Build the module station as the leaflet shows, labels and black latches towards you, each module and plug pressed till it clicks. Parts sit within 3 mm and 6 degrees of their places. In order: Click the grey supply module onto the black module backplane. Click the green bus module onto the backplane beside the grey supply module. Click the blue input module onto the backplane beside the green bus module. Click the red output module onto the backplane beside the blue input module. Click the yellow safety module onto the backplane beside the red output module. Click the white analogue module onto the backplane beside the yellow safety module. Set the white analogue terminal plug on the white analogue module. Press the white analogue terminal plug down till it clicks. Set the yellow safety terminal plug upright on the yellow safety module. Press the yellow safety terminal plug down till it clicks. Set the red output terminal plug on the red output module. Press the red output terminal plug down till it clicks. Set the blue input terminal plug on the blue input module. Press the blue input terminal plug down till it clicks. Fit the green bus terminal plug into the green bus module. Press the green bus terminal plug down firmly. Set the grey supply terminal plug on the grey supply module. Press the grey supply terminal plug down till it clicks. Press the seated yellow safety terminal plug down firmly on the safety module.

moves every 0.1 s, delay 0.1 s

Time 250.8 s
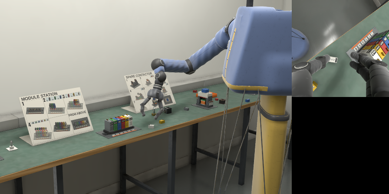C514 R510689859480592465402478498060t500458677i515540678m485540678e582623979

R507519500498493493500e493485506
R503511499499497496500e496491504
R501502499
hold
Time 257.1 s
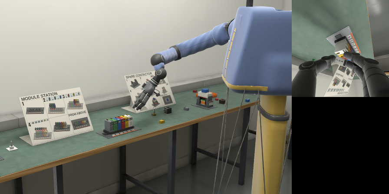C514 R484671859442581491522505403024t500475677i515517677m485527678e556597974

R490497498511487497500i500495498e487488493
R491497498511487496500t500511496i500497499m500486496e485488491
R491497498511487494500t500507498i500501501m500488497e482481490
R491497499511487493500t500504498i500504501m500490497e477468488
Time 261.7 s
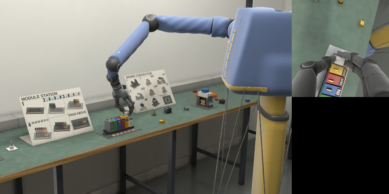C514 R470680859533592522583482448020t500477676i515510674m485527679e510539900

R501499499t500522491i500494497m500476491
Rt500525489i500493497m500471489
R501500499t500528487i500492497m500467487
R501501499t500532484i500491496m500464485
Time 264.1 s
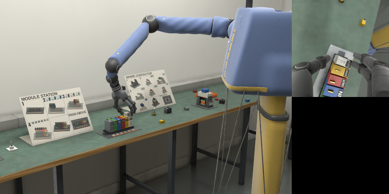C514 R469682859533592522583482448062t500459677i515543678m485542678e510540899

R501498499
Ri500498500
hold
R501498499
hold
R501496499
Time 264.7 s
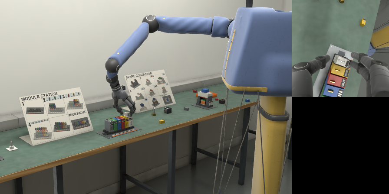C514 R469682859533592522583482448061t500458677i515541678m485541678e510540899

R501491499
R502486499
R506481496
R508479494
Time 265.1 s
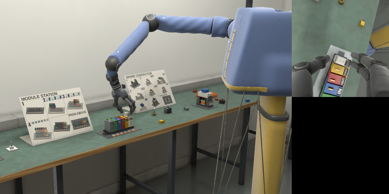C514 R469678859533592522583482448061t500458677i515541678m485541678e510536901

R506485495
R503494497500500500500
hold
hold
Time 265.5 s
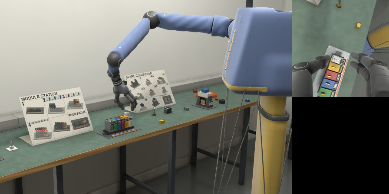C514 R471673858533592522584483448061t500458677i515541678m485541678e511534902

hold
hold
R510497493
R518496486
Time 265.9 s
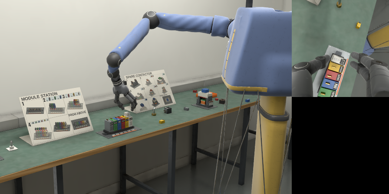C514 R472673857533592522583483448061t500458677i515541678m485541678e511534902

R519498484e499501494
R516501486e499502494
R510505491
R504508497
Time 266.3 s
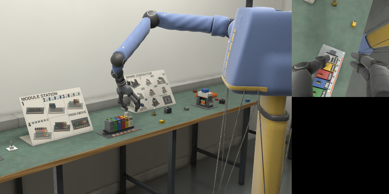C514 R479673851533592522584483448061t500458677i515541678m485541678e510534901

R500508500
R499509500
R500512500
R501514500
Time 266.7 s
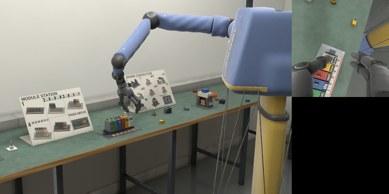C514 R478676852531592523584485447056t500463675i515541678m485541678e510535901

R502516499t500493502
R502517498t500491503
R503517498t500489504
Rt500486505
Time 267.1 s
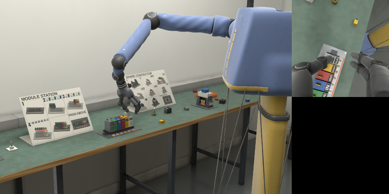C514 R477677852530592524583487446052t500467673i515541678m485541678e510536900

Rt500484505
Rt500482506
R505515497t500480506
R506511496t500478506
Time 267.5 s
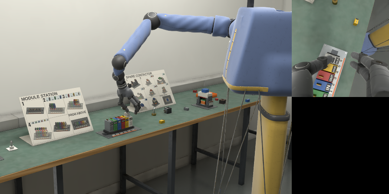C514 R477677852529592525583488446052t500466674i515541678m485541678e510536899

R507506496t500477505
R506500496t500478504
R503494499t500479503
R491486506
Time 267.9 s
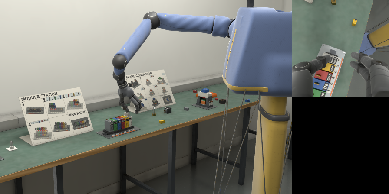C514 R478675851531592523584485447069t500450679i515541678m485541678e510535901

R483479512t500491500e501484495
R488482509t500510498e501483493
Rt500515498
Rt500514498
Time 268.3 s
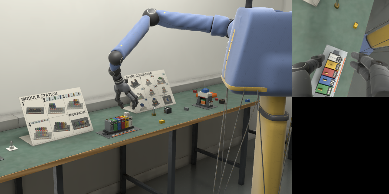C514 R473669855533592522583483448072t500447678i515541678m485541678e511528900

hold
Rt500503499
hold
R500500499
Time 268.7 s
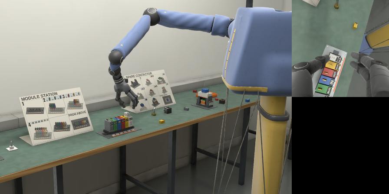C514 R473669855533592522583482448061t500457677i515541678m485541678e511529900

R501500500
hold
R501499499
hold
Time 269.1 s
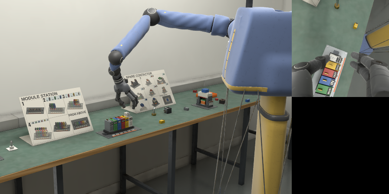C514 R473669855533592522584483448061t500458677i515541678m485541678e511529900

hold
R503496499498502505500
R504493499496503510500
R505493500495504514500
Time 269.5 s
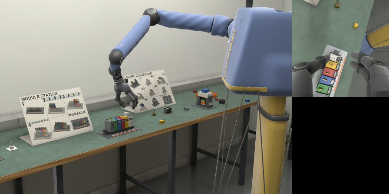C514 R473668855526595519583487446061t500458677i515541678m485541678e512527908

R506495498494506516500
R507495497493507516500
R506496497493507516500
R505497497493507515500
